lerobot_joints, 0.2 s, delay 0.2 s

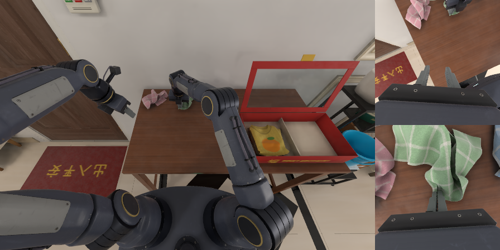R joints -26 74 -7 44 -17 64 37, 643 47 15, 15 0 -99, -10 -99 -2, 2. L joints 32 -1 33 107 -11 59 -25, 413 242 221, 26 -17 -95, -48 -88 2, 40. Torso joints 426. Base. Head 0 54. Camera 45 2 650, 58 0 -81, 0 -100 0
{"right_j1.pos": -26.5, "right_j2.pos": 73.8, "right_j3.pos": -6.7, "right_j4.pos": 43.7, "right_j5.pos": -16.8, "right_j6.pos": 64.0, "right_j7.pos": 36.6, "right_grip.pos": 2, "left_j1.pos": 32.0, "left_j2.pos": -1.1, "left_j3.pos": 33.4, "left_j4.pos": 107.4, "left_j5.pos": -11.2, "left_j6.pos": 58.9, "left_j7.pos": -25.0, "left_grip.pos": 36, "t1.pos": 426.1, "forward.pos": 0.0, "left.pos": 0.0, "turn_left.pos": 0.0, "pan.pos": 0.1, "tilt.pos": 54.3}

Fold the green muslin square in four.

{"right_j1.pos": -26.6, "right_j2.pos": 73.3, "right_j3.pos": -6.8, "right_j4.pos": 44.7, "right_j5.pos": -16.9, "right_j6.pos": 63.8, "right_j7.pos": 36.7, "right_grip.pos": 1, "left_j1.pos": 32.0, "left_j2.pos": -0.9, "left_j3.pos": 33.5, "left_j4.pos": 107.4, "left_j5.pos": -11.4, "left_j6.pos": 58.9, "left_j7.pos": -24.6, "left_grip.pos": 28, "t1.pos": 425.9, "forward.pos": 0.0, "left.pos": 0.1, "turn_left.pos": 0.0, "pan.pos": 0.1, "tilt.pos": 54.3}
